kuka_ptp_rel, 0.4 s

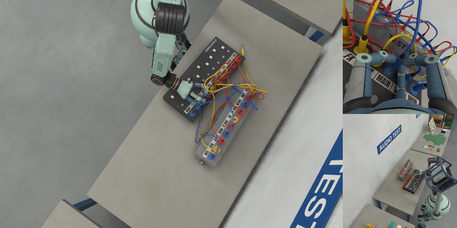R joints 62 47 120 110 82 -83, 398 -333 948, 97 12 -20, 14 -99 7, 7, tips 0 -16 131, 7 8 130, -5 7 130. Torso joints 277. Base. Camera 433 -694 2143, -11 17 -98, 84 54 0

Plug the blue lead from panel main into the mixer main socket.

PTP_REL {A1 -0.21, A2 -3.79, A3 -0.43, A4 -4.01, A5 -7.70, A6 4.47}
GRIP(3.4)
SET_thumb({thumb_x 0.0, thumb_y 4.9, thumb_z -3.9})
SET_index({index_x -4.6, index_y -2.2, index_z -5.8})
SET_middle({middle_x 4.5, middle_y -2.1, middle_z -6.1})
